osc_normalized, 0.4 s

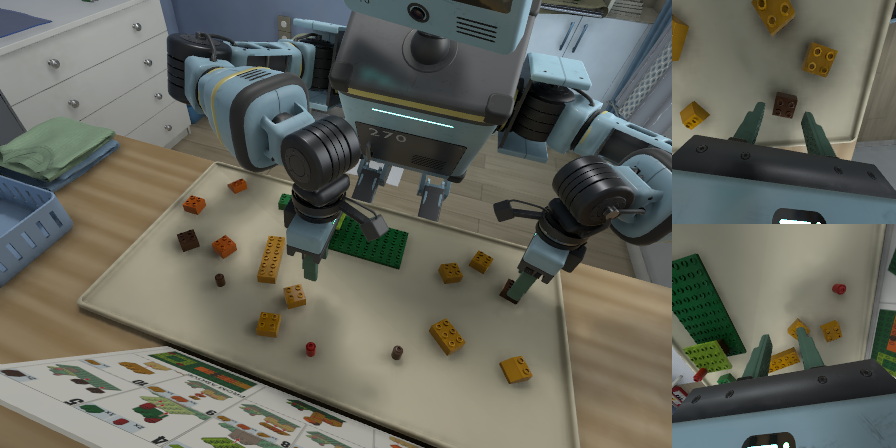R 558 -69 97, -1 -1 -100, 100 0 -1, 36. L 432 265 51, 0 -1 -100, -95 32 0, 52. Base. Camera 888 47 552, -67 -18 -72, -32 94 6

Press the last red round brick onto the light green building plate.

[0.461, 0.149, -0.142, -0.009, 0.002, -0.014, 0.35, 0.000, 0.000, 0.000, 0.000, 0.000, 0.000, 0.05, 0.000, 0.000, 0.000]
